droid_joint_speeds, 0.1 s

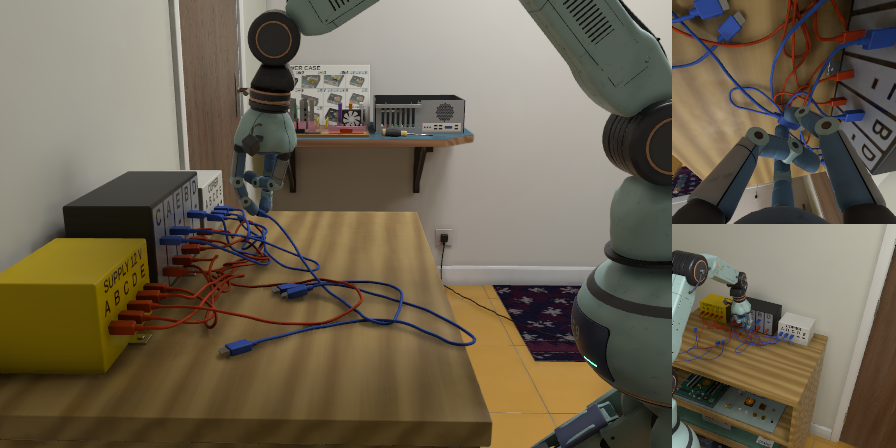R joints 0 22 89 -7 51 40, 544 -26 927, 13 -9 -99, 79 -59 16, 22, tips 0 28 102, 11 3 148, -16 6 152. Torso joints 185. Base. Camera 405 944 1160, 2 -96 -26, -100 -2 -1

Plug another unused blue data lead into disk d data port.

[0.36, 0.24, -0.47, 0.20, 0.17, -0.80, 0.95, 0.000, 0.000, 0.000, 0.000, 0.000, 0.000, 0.000, 0.000, 0.000, 0.000, 0.000, 0.000, 0.00]
